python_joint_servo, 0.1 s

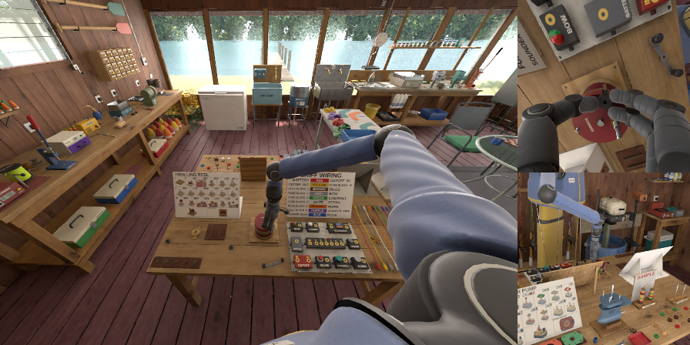R joints 82 51 -111 110 -65 -15 16, 635 -314 105, 0 0 -100, -65 76 0, 14, tips 0 -19 158, 15 18 160, -15 18 160. Torso joints 922. Base. Camera 137 -40 936, 72 -28 -63, -37 -93 0
arm.servo_j([1.424, 0.889, -1.942, 1.919, -1.142, -0.256, 0.280])
arm.gripper.move(0.014)
arm.move_thumb(0.000, -0.019, 0.158)
arm.move_index(0.015, 0.018, 0.160)
arm.move_middle(-0.015, 0.018, 0.160)
torso.move(0.922)
base.move(0.000, 0.000, 0.000)

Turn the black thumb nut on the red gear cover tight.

arm.servo_j([1.449, 0.882, -1.979, 1.920, -1.120, -0.245, -0.072])
arm.gripper.move(0.020)
arm.move_thumb(0.000, -0.022, 0.158)
arm.move_index(0.015, 0.020, 0.160)
arm.move_middle(-0.015, 0.021, 0.160)
